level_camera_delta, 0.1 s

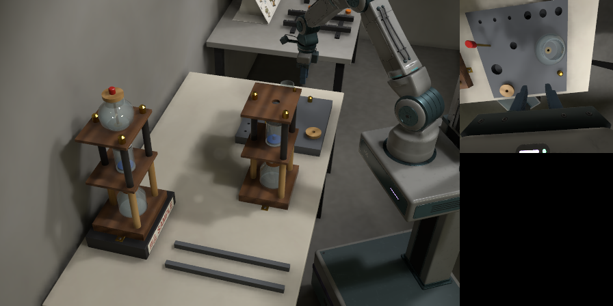R 260 1158 1824, 0 100 0, 30 0 96, 36. Base. Camera 1325, -1 64 77, 100 2 0

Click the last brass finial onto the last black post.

R523538540500502499500 B500500500
